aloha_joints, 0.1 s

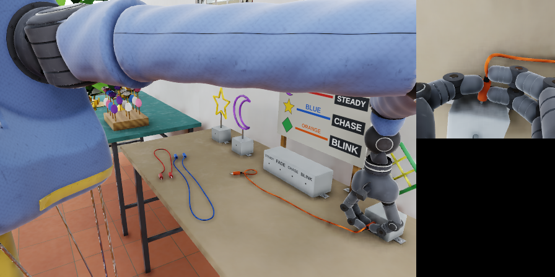R joints 104 81 -123 103 -68 -4 34, 598 -674 35, 5 -2 -100, 21 98 0, 4, tips 0 -14 158, 15 11 160, -15 13 161. Torso joints 705. Base. Camera -218 -817 562, 71 62 -34, 65 -76 -2
[1.810, 1.407, -2.145, 1.795, -1.187, -0.078, 0.585, 0.02, 0.000, -0.014, 0.158, 0.015, 0.011, 0.160, -0.015, 0.013, 0.161, 0.705, 0.000, 0.000, 0.000]

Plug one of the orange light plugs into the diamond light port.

[1.807, 1.398, -2.143, 1.781, -1.184, -0.072, 0.581, 0.00, 0.000, -0.001, 0.150, 0.015, 0.000, 0.154, -0.015, 0.000, 0.154, 0.705, 0.000, 0.000, 0.000]
